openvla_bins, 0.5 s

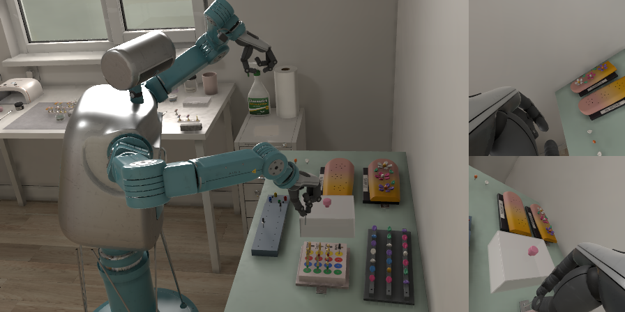R 181 136 1382, 14 86 48, 83 -37 43, 0, tips 15 37 124, 17 54 126, 7 43 69. L 78 -253 1685, 9 89 45, -99 12 -4, 7, tips 18 -31 106, 18 -63 108, 7 -43 74. Base. Camera 879, -9 -89 -45

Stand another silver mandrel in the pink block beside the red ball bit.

175 166 73 128 128 128 0 128 128 128 128 128 128 128 128 128 128 128 128 128 128 128 20 128 128 128 128 128 128 128 128 128 128 128 128
